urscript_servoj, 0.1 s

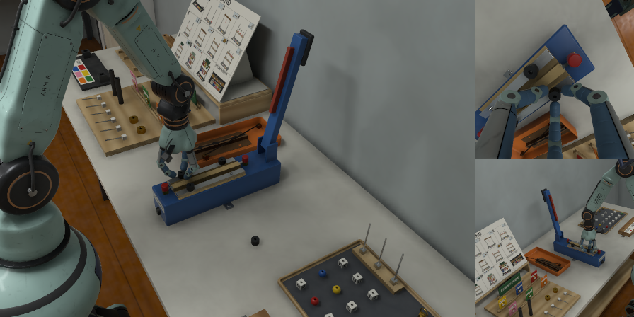R joints -14 14 130 -4 28 -91, 333 90 103, 0 0 -100, -33 94 0, 25, tips 0 -20 146, 18 11 146, -18 10 146. Torso joints 268. Base. Camera 13 -769 863, 39 68 -62, 87 -49 0
servoj([-0.2507, 0.2514, 2.2687, -0.0750, 0.4822, -1.5940])
rq_move(210)
set_thumb([0.000, -0.020, 0.146])
set_index([0.018, 0.011, 0.146])
set_middle([-0.018, 0.010, 0.146])
set_torso([0.268])
set_base([0.000, 0.000, 0.0000])

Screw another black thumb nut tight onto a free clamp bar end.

servoj([-0.2508, 0.2515, 2.2687, -0.0761, 0.4826, -2.0888])
set_middle([-0.017, 0.010, 0.146])
